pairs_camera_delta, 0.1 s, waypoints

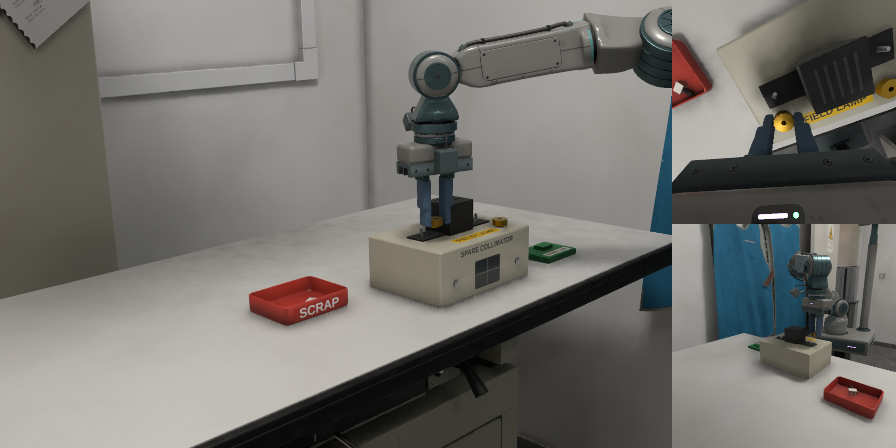R 158 -11 1262, 4 97 25, 92 -14 38, 24. Camera 431, -4 -97 -24

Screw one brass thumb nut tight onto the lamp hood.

position x=-20 y=+0 z=+21 rotation rx=+0.2 ry=+0.5 rz=+0.2 grip=-9
